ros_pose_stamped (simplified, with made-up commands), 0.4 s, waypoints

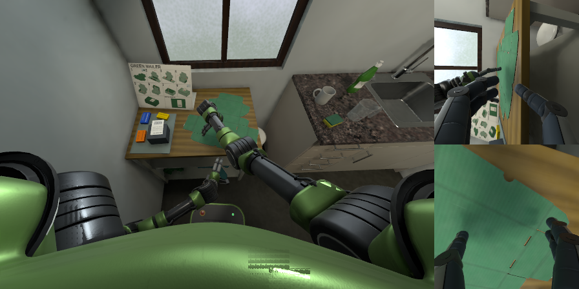R 627 49 48, -5 13 -99, -34 93 13, 126, tips 0 -75 146, 12 74 147, -12 74 147. L 403 3 61, 94 -23 -24, -23 6 -97, 26, tips 0 22 145, 12 -21 146, -12 -21 146. Base. Camera 97 4 864, 47 2 -88, 4 -100 0
right_pose: {position: {x: 0.6273, y: 0.0494, z: 0.0482}, orientation: {x: 0.173, y: -0.983, z: -0.066, w: 0.013}}
right_gripper: {position: 0.1261}
right_thumb: {thumb_x: 0.0000, thumb_y: -0.0749, thumb_z: 0.1456}
right_index: {index_x: 0.0115, index_y: 0.0736, index_z: 0.1467}
right_middle: {middle_x: -0.0115, middle_y: 0.0736, middle_z: 0.1467}
left_pose: {position: {x: 0.4028, y: 0.0027, z: 0.0609}, orientation: {x: -0.484, y: 0.620, z: -0.484, w: 0.383}}
left_gripper: {position: 0.0261}
left_thumb: {thumb_x: 0.0000, thumb_y: 0.0221, thumb_z: 0.1453}
left_index: {index_x: 0.0115, index_y: -0.0211, index_z: 0.1464}
left_middle: {middle_x: -0.0115, middle_y: -0.0211, middle_z: 0.1464}
base: {forward: 0.0000, left: 0.0000, turn_left: 0.000}

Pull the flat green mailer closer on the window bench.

right_pose: {position: {x: 0.6252, y: 0.0513, z: 0.0202}, orientation: {x: 0.173, y: -0.983, z: -0.067, w: 0.012}}
left_pose: {position: {x: 0.4026, y: 0.0028, z: 0.0611}, orientation: {x: -0.486, y: 0.621, z: -0.483, w: 0.381}}
left_gripper: {position: 0.0263}
left_thumb: {thumb_x: 0.0000, thumb_y: 0.0224, thumb_z: 0.1453}
left_index: {index_x: 0.0115, index_y: -0.0215, index_z: 0.1465}
left_middle: {middle_x: -0.0115, middle_y: -0.0215, middle_z: 0.1465}
base: {forward: 0.0004, left: -0.0003, turn_left: 0.000}
